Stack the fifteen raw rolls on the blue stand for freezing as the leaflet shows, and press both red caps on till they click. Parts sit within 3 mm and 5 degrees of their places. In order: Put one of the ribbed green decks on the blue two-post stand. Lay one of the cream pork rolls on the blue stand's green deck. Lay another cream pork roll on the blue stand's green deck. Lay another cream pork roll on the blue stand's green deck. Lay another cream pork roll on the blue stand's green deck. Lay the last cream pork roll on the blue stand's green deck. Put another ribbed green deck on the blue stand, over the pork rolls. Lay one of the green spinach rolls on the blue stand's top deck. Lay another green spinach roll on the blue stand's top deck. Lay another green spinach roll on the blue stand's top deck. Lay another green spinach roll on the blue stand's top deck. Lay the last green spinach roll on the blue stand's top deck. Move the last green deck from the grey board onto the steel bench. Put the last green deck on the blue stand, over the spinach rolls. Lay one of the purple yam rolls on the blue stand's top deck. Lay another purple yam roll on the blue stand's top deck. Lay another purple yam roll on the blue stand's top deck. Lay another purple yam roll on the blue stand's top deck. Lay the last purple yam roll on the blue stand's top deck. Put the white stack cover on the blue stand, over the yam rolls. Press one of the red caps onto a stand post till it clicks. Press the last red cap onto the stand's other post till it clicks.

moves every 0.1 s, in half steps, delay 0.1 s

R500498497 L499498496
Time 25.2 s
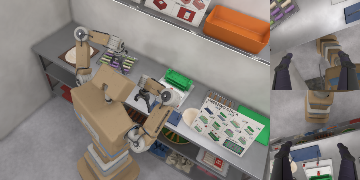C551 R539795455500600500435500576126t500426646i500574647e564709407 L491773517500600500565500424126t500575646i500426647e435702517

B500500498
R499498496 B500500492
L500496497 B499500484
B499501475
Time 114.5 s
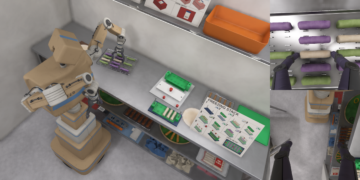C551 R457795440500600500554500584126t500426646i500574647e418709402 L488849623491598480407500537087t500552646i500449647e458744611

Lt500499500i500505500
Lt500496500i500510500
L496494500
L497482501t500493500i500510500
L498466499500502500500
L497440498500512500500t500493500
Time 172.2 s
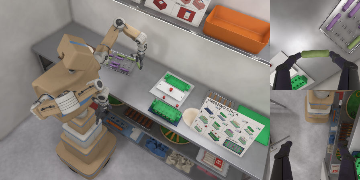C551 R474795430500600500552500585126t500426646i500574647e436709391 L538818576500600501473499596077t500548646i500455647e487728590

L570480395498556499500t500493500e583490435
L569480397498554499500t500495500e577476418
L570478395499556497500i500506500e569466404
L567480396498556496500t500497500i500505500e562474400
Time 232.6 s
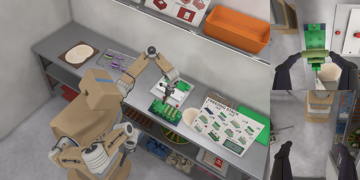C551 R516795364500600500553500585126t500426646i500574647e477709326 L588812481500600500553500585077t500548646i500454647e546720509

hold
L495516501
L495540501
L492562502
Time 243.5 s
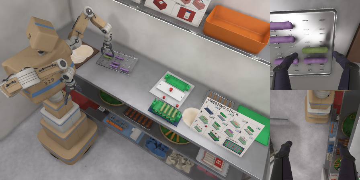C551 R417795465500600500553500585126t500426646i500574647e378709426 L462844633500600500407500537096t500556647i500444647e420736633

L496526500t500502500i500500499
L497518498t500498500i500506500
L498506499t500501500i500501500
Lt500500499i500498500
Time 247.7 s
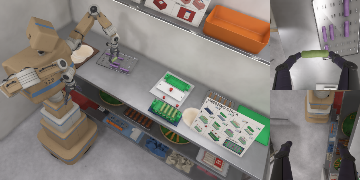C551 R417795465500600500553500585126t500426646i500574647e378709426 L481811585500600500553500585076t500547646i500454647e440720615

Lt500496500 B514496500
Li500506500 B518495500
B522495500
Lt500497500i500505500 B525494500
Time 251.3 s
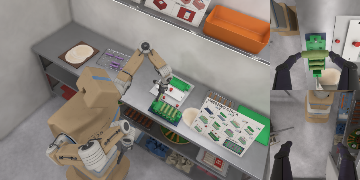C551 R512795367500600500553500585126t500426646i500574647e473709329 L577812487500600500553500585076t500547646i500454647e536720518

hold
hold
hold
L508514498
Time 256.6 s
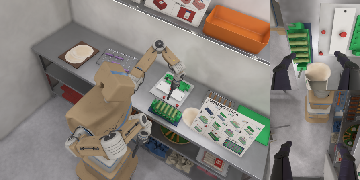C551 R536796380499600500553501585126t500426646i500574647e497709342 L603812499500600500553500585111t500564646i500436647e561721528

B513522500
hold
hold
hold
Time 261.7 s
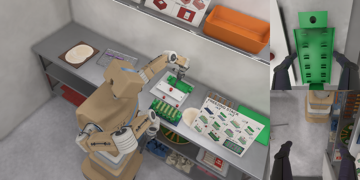C551 R545795384500600500553500585126t500426646i500574647e506709346 L631850560500600500558500582099t500558647i500442647e585751536

L497454498i500518501
L496426495t500490501
L492402493t500489501i500517501
L490386490
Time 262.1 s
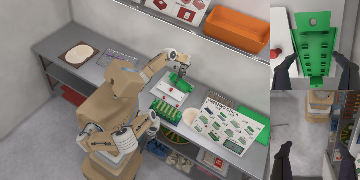C551 R545795384500600500553500585126t500426646i500574647e506709346 L631840560500600500558500582099t500558647i500443647e583746536

L481392466
L465422429501498503500
L453446401
L447464388500498500500e455462513
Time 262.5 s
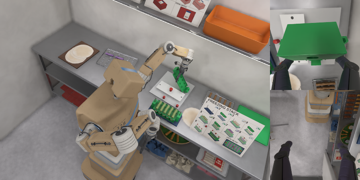C551 R545795384499600500553500585126t500426646i500574647e506709346 L627821550500600501557499582099t500558647i500443647e576732537

L446476386
L447478384497498501500
L450478383
L450480386498498503500
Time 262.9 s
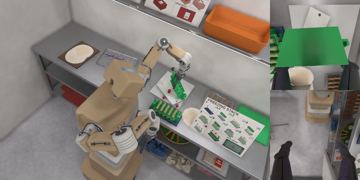C551 R545795384500600500553500585126t500426646i500574647e506709346 L616816526501600501556499583099t500558647i500443647e567726540

L450480386499496502500
L447480384
L448480387
L449480385496498502500e531468451
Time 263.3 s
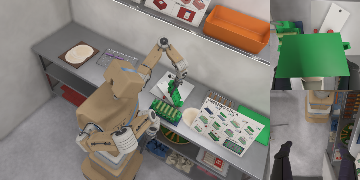C551 R545795384500600500553500585126t500426646i500574647e506709346 L606813502501600502554498584099t500558647i500443647e569723538

L452482391
L457486403496498502500t500489500i500514499
L465488424t500505498i500491498
R497498501 L476492454t500507499
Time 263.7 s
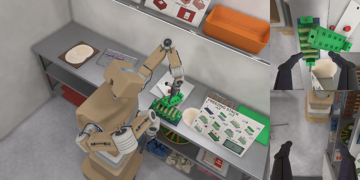C551 R545795384500600500553500585126t500426646i500574647e506709346 L598810481501600502553498585069t500546647i500460648e575715526

hold
hold
hold
L497496498500500500500
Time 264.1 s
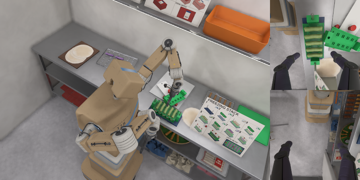C551 R546795385500600500553500585126t500426646i500574647e507709347 L596809477500600500553500585089t500553646i500448646e576713522

L499498502503496499500t500506499i500493500
L505500515503488502500t500511499i500488500
L515502530502476504500t500510500
L525506545503460506500
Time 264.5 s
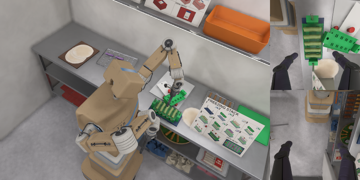C551 R545795384500600500553500585126t500426646i500574647e507709346 L597810479499600502548499588105t500561646i500440647e576714522

L533508558506448510500
L538510566507442511500
L539512569506440513500
L539518569505438512500
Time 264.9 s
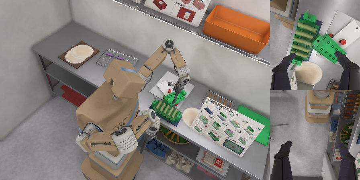C551 R546795384500600500553500585126t500426646i500574647e507709347 L605812492490599503512498599112t500565646i500436646e577718526

L537526568503438511500
L536538562502440513500
L531546555502440513500
L520550537499448509500
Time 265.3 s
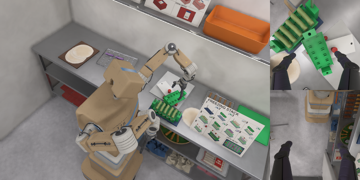C551 R545795384500600500553500585126t500426646i500574647e506709346 L613819506479598497467496594112t500565646i500436646e581725528

L511548525499456506500
L504536514500470504500
L500524507501480503500
L499512502500490500500
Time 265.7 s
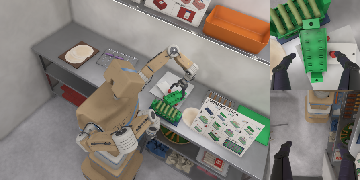C551 R545795384500600500553500585126t500426646i500574647e506709346 L616829511475596490442494581112t500565646i500436646e584733530

L498506499
L498502499
L496500500
L496498500
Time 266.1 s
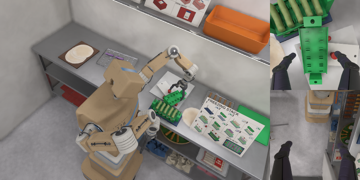C551 R545795384500600500553500585126t500426646i500574647e506709346 L616831511476596489440494580112t500565646i500436646e585735530

hold
hold
L502518501504500498500t500498500i500501500
L505540503507502492500
L503544502
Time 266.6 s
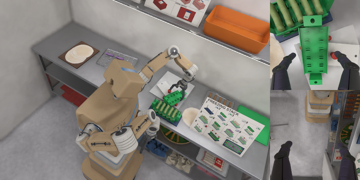C551 R545795384500600500553500585126t500426646i500574647e506709346 L616833511476597490440494580111t500564646i500436646e586736530

L500536500502500497500i500501500
L497528501
L497520501
L497508501
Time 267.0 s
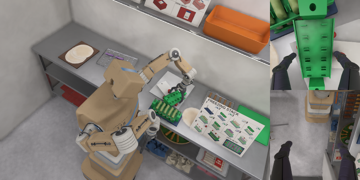C551 R546795384500600500553500585126t500426646i500574647e506709346 L617842511479597492440493580109t500563646i500437646e588740529

hold
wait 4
L497496498
hold
Lt500496500i500505500
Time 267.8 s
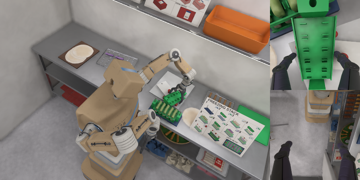C551 R546795384500600500553500585126t500426646i500574647e506709346 L618843511479597492440493580109t500563646i500438646e588741529

Lt500491500
Lt500496500i500505500
Lt500503500i500501500
Lt500499501i500510502
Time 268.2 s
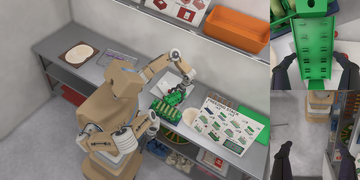C551 R546795384500600500553500585126t500426646i500574647e506709346 L618843511479597492440493580102t500559646i500440646e588741529

Lt500491501i500518501
Lt500485501i500523501
L496488500
L496478500t500484501i500523500
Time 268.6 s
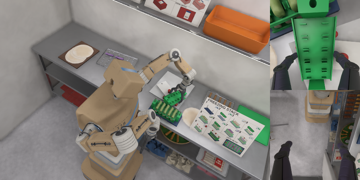C551 R546795384500600500553500585126t500426646i500574647e506709346 L618843511479597492440493580098t500559646i500444647e588741529

L496464500
L498448499
L498422499
L496398500
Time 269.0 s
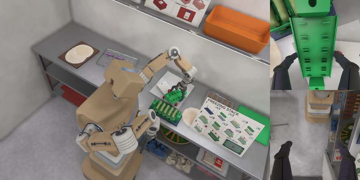C551 R546795384500600500553500585126t500426646i500574647e506709346 L618835511479597492440494580098t500559647i500444647e586738530

L496386500501508498500
L495388497502520497500e479426472
L484406479503538495500e477424464
L471432458502552492500e476436470
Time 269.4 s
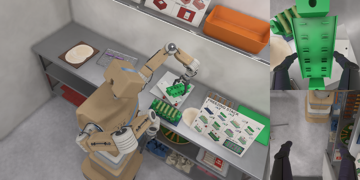C551 R545795384500600500553500585126t500426646i500574647e506709346 L617813511481598495448495585098t500559647i500444647e580726529

L460466442501558491500
L452486431499562490500
L450498427499562490500e495494497
L451500425497560489500
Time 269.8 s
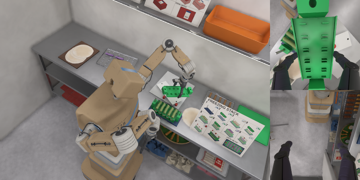C551 R545795384500600500553500585126t500426646i500574647e507709346 L609807498488599502488496599098t500559647i500444647e575716526

L451502425494560490500
L452502426493560492500
L457500434492554493500
L461500443494546494500
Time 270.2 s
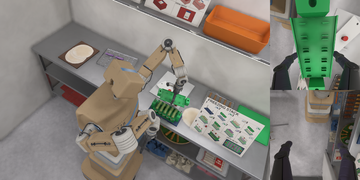C551 R545795384500600500553500585126t500426646i500574647e506709347 L600808483497600503532498595098t500559647i500444647e575714523

L473498459493532496500
L479498472495522497500
L487498486496512500500
hold
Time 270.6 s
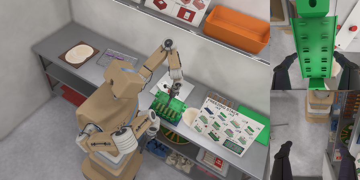C551 R546795384500600500553500585126t500426646i500574647e506709347 L595809475500600501552499585098t500559647i500444647e576712520

hold
hold
hold
hold
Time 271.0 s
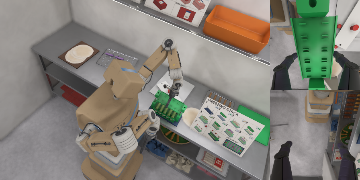C551 R546795384500600500553500585126t500426646i500574647e506709347 L595809475500600500553500585098t500559647i500444647e576712520

L498496499
hold
L498496499
hold
hold
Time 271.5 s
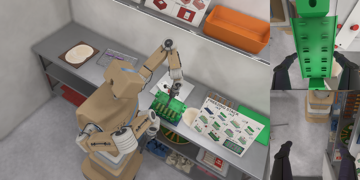C551 R546795384500600500553500585126t500426646i500574647e506709347 L595809475500600499553501585098t500559647i500444647e576712520

hold
B497494500
B491482500
L493494496501500498500 B485470501
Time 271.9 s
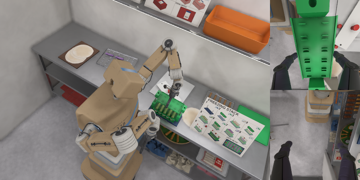C551 R545795384499600500553501585126t500426646i500574647e506709346 L594810474499600499553501585098t500559647i500444647e575712520

B481461501
B477454501
B477453501
B478457500
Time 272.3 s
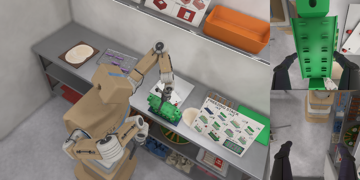C551 R527795373500600500553500585126t500426646i500574647e491709336 L577809464500600500552500585098t500559647i500444647e560712510

B482465500
B488476500
B495488500
hold
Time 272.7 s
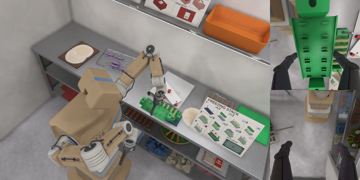C551 R515795366500600500553500585126t500426646i500574647e477709329 L564809456500600500552500585098t500559647i500444647e546712502

hold
hold
hold
hold
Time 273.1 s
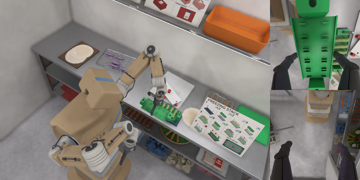C551 R516795366499600500553500585126t500426646i500574647e477709328 L565809457500600500552500585098t500559647i500444647e545712502

hold
hold
hold
hold
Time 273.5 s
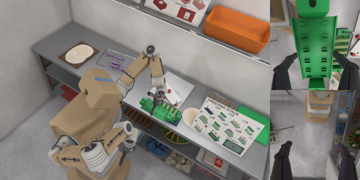C551 R515795366500600500553500585126t500426646i500574647e476709328 L565809456500600500552500585098t500559647i500444647e545712501

hold
L494504499
L493512500
L496512500
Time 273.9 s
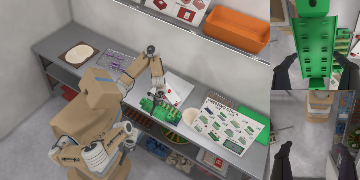C551 R515795366500600500553500585126t500426646i500574647e477709328 L565810457500600500552500585098t500559647i500444647e546712501

L496508500
L497504498
L496500500
hold
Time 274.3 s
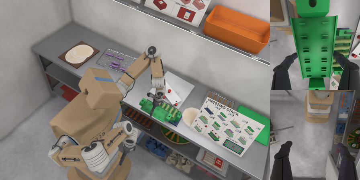C551 R515795366500600500553500585126t500426646i500574647e477709328 L565813457500600500552500585098t500559647i500444647e547713501

hold
hold
hold
hold
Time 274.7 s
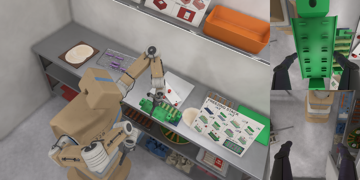C551 R515795366500600500553500585126t500426646i500574647e477709328 L564813457500600500552500585098t500559647i500444647e547713501

hold
hold
hold
L492492521500496500500
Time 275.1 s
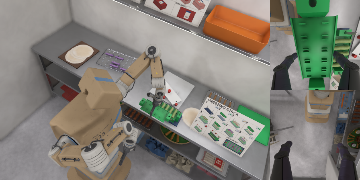C551 R515795366500600500553500585126t500426646i500574647e477709328 L564813457500600500552500585098t500559647i500444647e547713501

L484486548500492500500
L474480580501488498500
L468478599501486498500e418514582
L467484592500488500500e392440514
